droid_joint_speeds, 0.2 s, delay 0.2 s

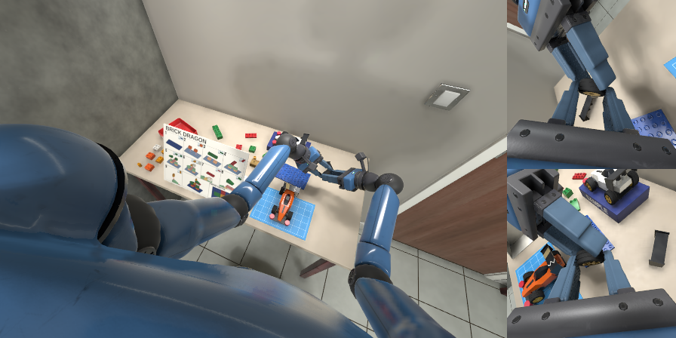R joints 3 21 77 50 -83 122, 618 -75 133, 25 75 -61, 86 -46 -21, 37. L joints -11 26 70 48 -74 44, 628 -53 137, 20 -76 -62, -52 45 -73, 37. Torso joints 724. Base. Camera 95 29 837, 50 23 -83, 41 -91 0

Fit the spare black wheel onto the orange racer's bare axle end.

[0.00, 0.00, 0.00, 0.00, 0.00, 0.00, 0.71, 0.00, 0.00, 0.00, 0.00, 0.00, 0.00, 0.45, 0.000, 0.000, 0.000, 0.00]
